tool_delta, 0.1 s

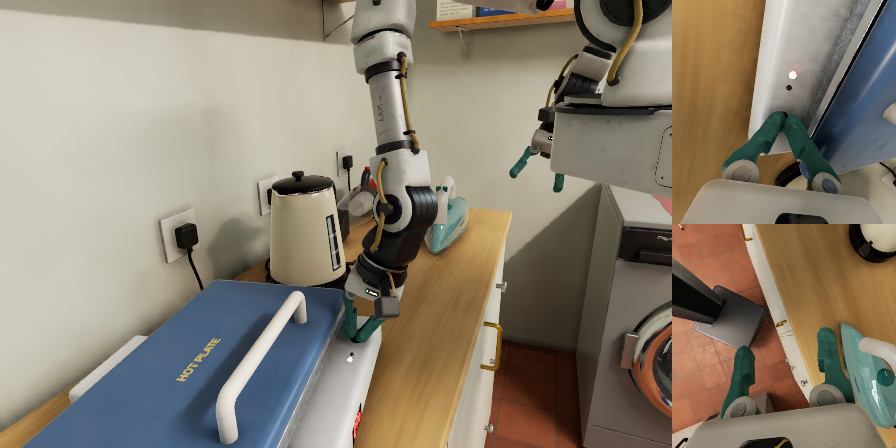R 387 207 838, -46 83 -31, -81 -26 52, 70. L 15 340 532, -33 94 7, -91 -34 24, 0. Camera 409, -1 32 95, 100 5 0

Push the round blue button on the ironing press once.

R500501500500500500500 L500501496500500500500
